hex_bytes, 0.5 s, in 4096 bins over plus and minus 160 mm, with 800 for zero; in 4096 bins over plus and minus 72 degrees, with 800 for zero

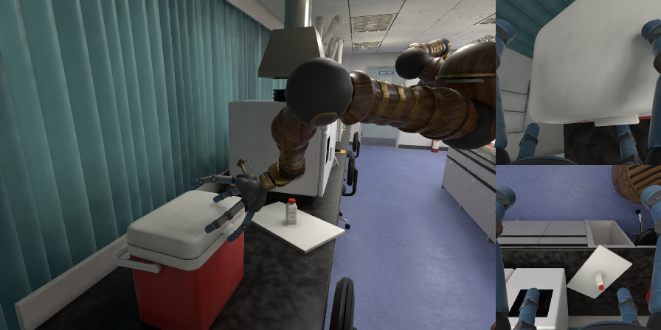R 869 108 1365, 0 100 0, -91 0 -42, 195, tips 0 -110 179, 109 0 179, 0 109 179, -109 0 179. L -108 378 823, -86 51 -2, -1 1 100, 195, tips 0 110 179, 110 0 178, 0 -109 179, -107 0 180. Camera 737, 0 26 96, 100 0 0

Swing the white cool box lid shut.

8057FF7FE8008008000008008008008008008008008008008008008007517F985B8008008000008008008008008008008008008007F4800806
